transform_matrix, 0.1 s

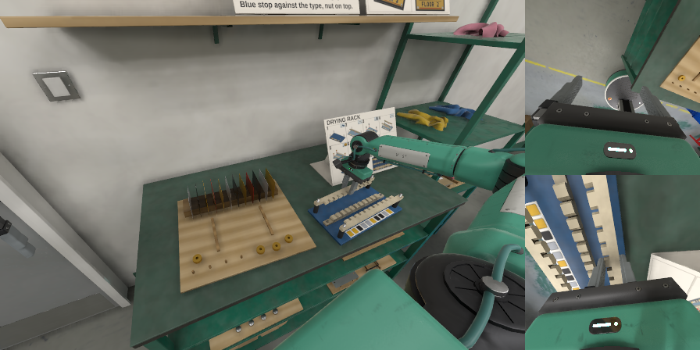R 460 -658 73, 0 1 -100, 100 -6 0, 27. L 553 287 264, 0 0 -100, 0 -100 0, 110. Base. Head -32 38. Camera 127 -47 622, 67 -41 -62, -53 -85 0
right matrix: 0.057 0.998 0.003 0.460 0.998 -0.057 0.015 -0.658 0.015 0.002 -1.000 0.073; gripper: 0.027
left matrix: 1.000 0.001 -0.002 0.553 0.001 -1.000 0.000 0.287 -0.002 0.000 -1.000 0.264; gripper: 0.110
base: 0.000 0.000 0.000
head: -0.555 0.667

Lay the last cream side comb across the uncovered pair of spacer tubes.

right matrix: 0.057 0.998 0.005 0.460 0.998 -0.057 0.003 -0.658 0.004 0.005 -1.000 0.072; gripper: 0.040
left matrix: 1.000 0.001 -0.001 0.553 0.001 -1.000 -0.001 0.287 -0.001 0.001 -1.000 0.264
